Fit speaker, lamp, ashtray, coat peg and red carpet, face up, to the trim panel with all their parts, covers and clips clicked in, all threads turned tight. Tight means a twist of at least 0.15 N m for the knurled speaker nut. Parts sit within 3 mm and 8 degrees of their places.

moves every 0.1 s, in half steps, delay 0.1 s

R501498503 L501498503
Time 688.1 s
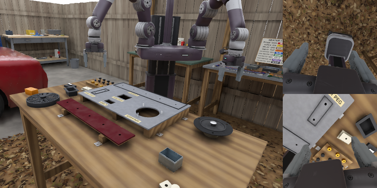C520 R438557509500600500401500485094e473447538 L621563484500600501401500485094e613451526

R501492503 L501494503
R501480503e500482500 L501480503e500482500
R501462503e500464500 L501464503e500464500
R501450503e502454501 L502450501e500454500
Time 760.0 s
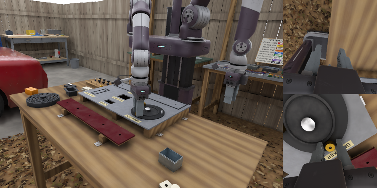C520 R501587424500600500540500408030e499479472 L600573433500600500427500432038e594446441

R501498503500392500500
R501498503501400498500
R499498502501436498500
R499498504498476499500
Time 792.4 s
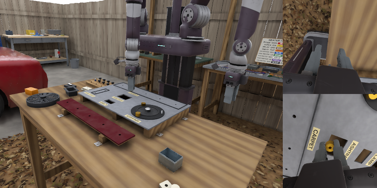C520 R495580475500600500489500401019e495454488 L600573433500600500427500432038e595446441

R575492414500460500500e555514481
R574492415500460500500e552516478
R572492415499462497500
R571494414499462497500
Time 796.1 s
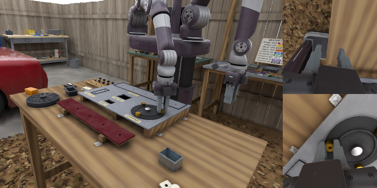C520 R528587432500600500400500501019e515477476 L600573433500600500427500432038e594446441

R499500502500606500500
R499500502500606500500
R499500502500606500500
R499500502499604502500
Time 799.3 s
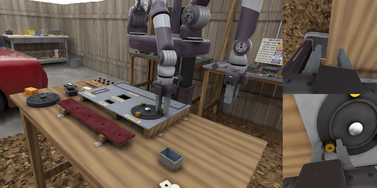C520 R528588432500600500414500552030e515477475 L600573433500600500427500432038e594446441

R499498504500394500500
R499498504500392500500
R499498502500394500500
R499498502500392500500
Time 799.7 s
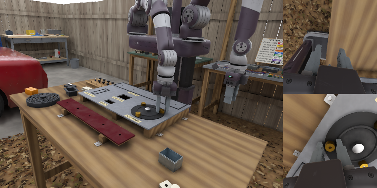C520 R528587432500600500403500476030e515477475 L600573433500600500427500432038e594446441

R499498502500392500500
R499498502500394500500
R499500502500394500500
R499500502500392500500
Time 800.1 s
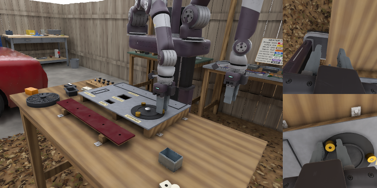C520 R528587432500600500448500414030e515477475 L600573433500600500427500432038e594446441

R499498502500392500500
R499498502500394500500
R499498502500394500500
R499498502500394500500
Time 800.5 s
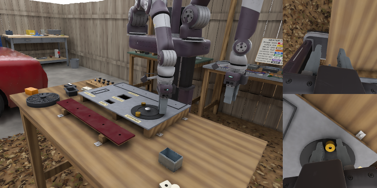C520 R528588432500600500524500403030e515477475 L600573433500600500427500432038e594446441

R499498502500394500500
R499498502500392500500
R499498502500392500500
R499498502500402500500
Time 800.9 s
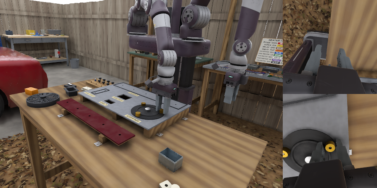C520 R528587432500600500586500448030e515477475 L600573433500600500427500432038e594446441

R499498502500436500500
R499498502500474500500
hold
hold
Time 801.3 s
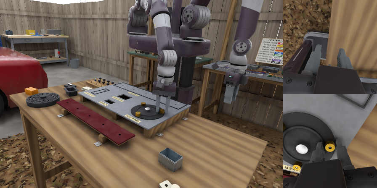C520 R528587432500600500599500485030e515477475 L600573433500600500427500432038e594446441

R499498502500502500471
hold
hold
hold
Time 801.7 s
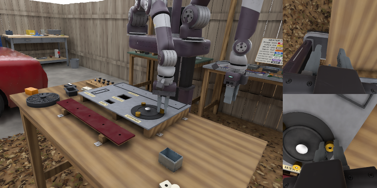C520 R528587432500600500599500484019e515477475 L600573433500600500427500432038e594446441

R499498502500506500500
R499498502500544500500
R499498502498584499500
R499498502498604499500
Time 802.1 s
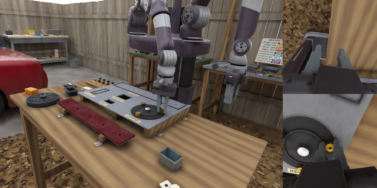C520 R528587432500600500589500455019e515477475 L600573433500600500427500432038e594446441

R499498502500606500500
R499498502500606500500
R499498502500606500500
R499498502500608500500
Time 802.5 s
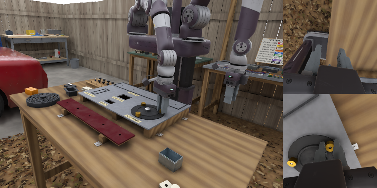C520 R528587432500600500531500405019e515477475 L600573433500600500427500432038e594446441

R499498502500606500500
R499498502499608502500
R499498502499606502500
R499498502500608500500
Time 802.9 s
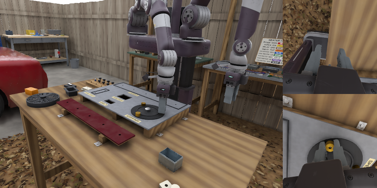C520 R528588432500600500455500411019e515477475 L600573433500600500427500432038e594446441

R499498502498608499500
R499498502498608499500
R499498502500606500500
R499498502500606500500
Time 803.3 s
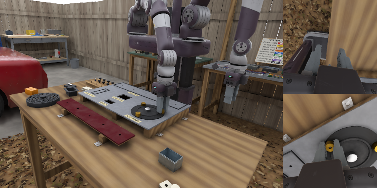C520 R528588432500600500405500469019e515477475 L600573433500600500427500432038e594446441

R499498502500608500500
R499498502500608500500
R499498502499606502500
R499498502499608502500
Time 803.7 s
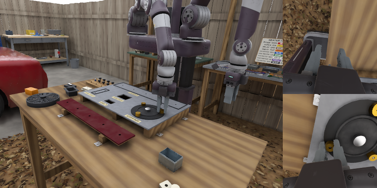C520 R528588432500600500411500545019e515477475 L600573433500600500427500432038e594446441

R499498502500606500500
R499498502500606500500
R499498502499608502500
R499498502499606502500
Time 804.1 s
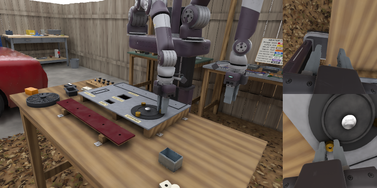C520 R528588432500600500469500595019e515477475 L600573433500600500427500432038e594446441

R499498502500606500500
R499498502498608499500
R499498502497606501500
R499498502499606502500
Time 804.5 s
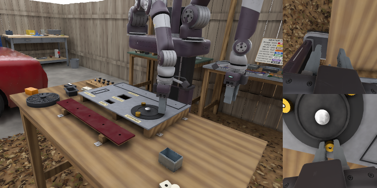C520 R528588432500600500545500589019e515477475 L600573433500600500427500432038e594446441

R499498502500600500500
R499498502500566500500
hold
hold
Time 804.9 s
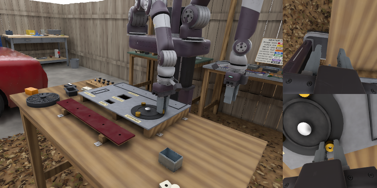C520 R528588432500600501581500559019e515477475 L600573433500600500427500432038e594446441

hold
R499498502500500500511
hold
hold
hold
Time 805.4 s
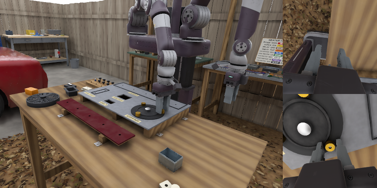C520 R528588432500600501581500558030e515477475 L600573433500600500427500432038e594446441

R499500504500476500500
R499498504500434500500
R499498502500404500500
R499498502498394499500
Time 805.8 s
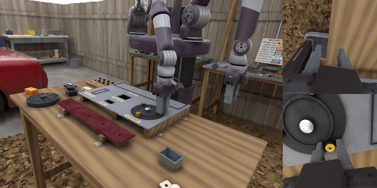C520 R528588432500600501559500580030e515477475 L600573433500600500427500432038e594446441

R499500502500394500500
R499498502500394500500
R499498502500392500500
R499498502501392498500
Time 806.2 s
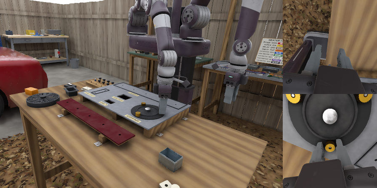C520 R528588432500600500486500599030e515477475 L600573433500600500427500432038e594446441

R499498502501392498500
R499498502500394500500
R499498502500392500500
R499498502500392500500
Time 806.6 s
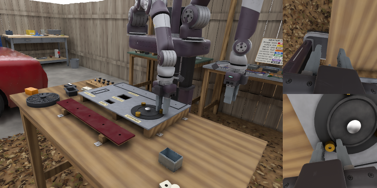C520 R528588432500600500420500560030e515477475 L600573433500600500427500432038e594446441

R499498502500394500500
R499498502500394500500
R499498502500394500500
R499500502500394500500
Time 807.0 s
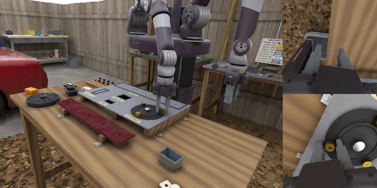C520 R528588432500600500401500485030e515477475 L600573433500600500427500432038e594446441

R499498502500394500500
R499498502500394500500
R499498502500392500500
R499500502500394500500
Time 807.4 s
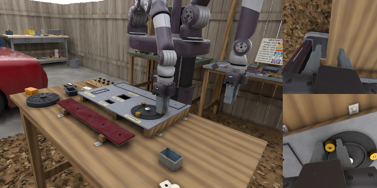C520 R528588432500600500440500420030e515477475 L600573433500600500427500432038e594446441

R499498502500394500500
R499498504500392500500
R499498504500394500500
R499498502500392500500
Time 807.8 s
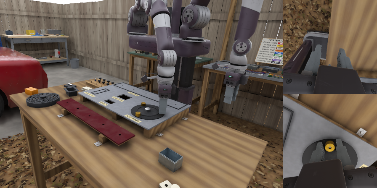C520 R528588432500600500515500401030e515477475 L600573433500600500427500432038e594446441

R499498502500394500500
R499500502500392500500
R499500502500394500500
R499498502500392500500
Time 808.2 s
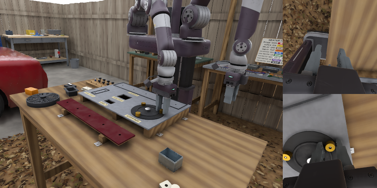C520 R528588432500600500580500441030e515477475 L600573433500600500427500432038e594446441

R499498502500418500500
R499498502500458500500
hold
hold
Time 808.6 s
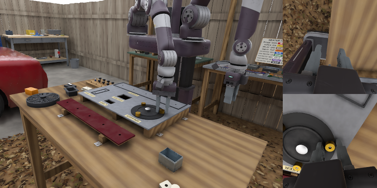C520 R528588432500600500599500484030e515477475 L600573433500600500427500432038e594446441

R499498504500500500471
hold
hold
hold
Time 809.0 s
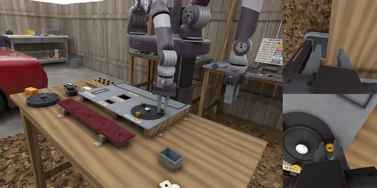C520 R528588432500600500599500484019e515477475 L600573433500600500427500432038e594446441

R499498502500508500500
R499498502500544500500
R499498502498582499500
R499498502498602499500
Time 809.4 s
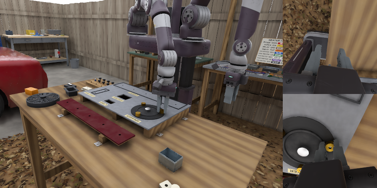C520 R528588432500600500593500464019e515477475 L600573433500600500427500432038e594446441

R499498502500606500500
R499498502500608500500
R499498502498606499500
R499498502500606500500
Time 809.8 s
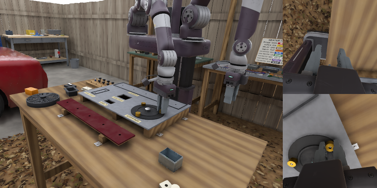C520 R528588432500600500532500405019e515477475 L600573433500600500427500432038e594446441

R499500502500608500500
R499498502500608500500
R499498502500606500500
R499498502499608502500
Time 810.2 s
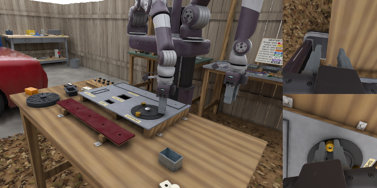C520 R528588432500600500465500406019e515477475 L600573433500600500427500432038e594446441

R499498502499608502500
R499500502500606500500
R499500502498608499500
R499500502498608499500
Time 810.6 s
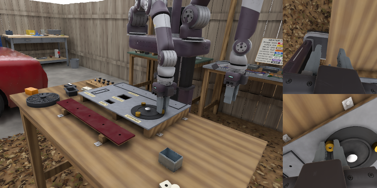C520 R528588432500600500405500468019e515477475 L600573433500600500427500432038e594446441

R499498502500608500500
R499498502500608500500
R499498502500606500500
R499498502499608502500
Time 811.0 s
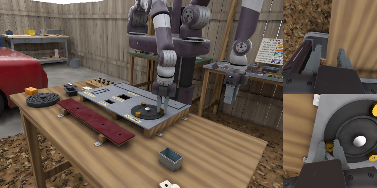C520 R528588432500600500411500545019e515477475 L600573433500600500427500432038e594446441

R499498502499608502500
R499498502500606500500
R499498502500608500500
R499498502500606500500
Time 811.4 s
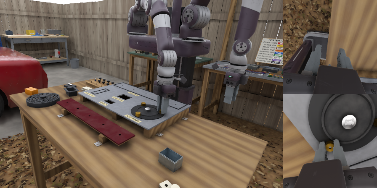C520 R528588432500600500469500595019e515477475 L600573433500600500427500432038e594446441

R499500502500606500500
R499498502499606502500
R499498502499606502500
R499498502499608502500
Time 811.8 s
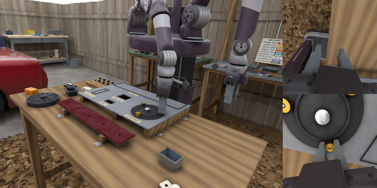C520 R528588432500600501545500589019e515477475 L600573433500600500427500432038e594446441

R499498502498600499500
R499498502498562499500
R499498502500524500500
hold
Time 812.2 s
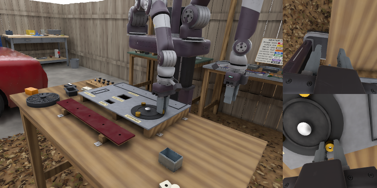C520 R528588432500600500581500559019e515477475 L600573433500600500427500432038e594446441

hold
R499498502500500500511
hold
hold
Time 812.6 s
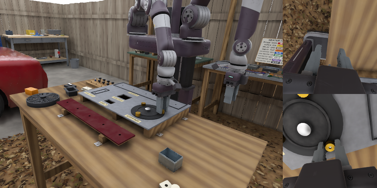C520 R528588432500600500581500558030e515477475 L600573433500600500427500432038e594446441

hold
R499500504500492500500
R499500504500456500500
R499498502500416500500
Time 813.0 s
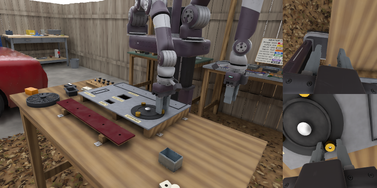C520 R528588432500600500573500568030e515477475 L600573433500600500427500432038e594446441

R499498502500396500500
R499498502500392500500
R499498502500394500500
R499498502500394500500
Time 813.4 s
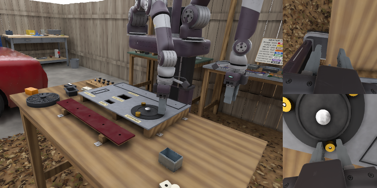C520 R528588432500600500506500600030e515477475 L600573433500600500427500432038e594446441

R499498502500392500500
R499500502501392498500
R499498502501394498500
R499498504500394500500
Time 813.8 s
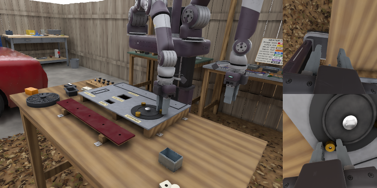C520 R528588432500600500433500574030e515477475 L600573433500600500427500432038e594446441

R499498504500392500500
R499500502500392500500
R499498502500392500500
R499498502500394500500
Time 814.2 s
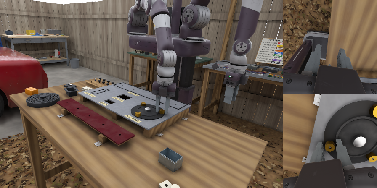C520 R528588432500600500400500505030e515477475 L600573433500600500427500432038e594446441

R499498502500392500500
R499498502500394500500
R499498502500392500500
R499498502500394500500
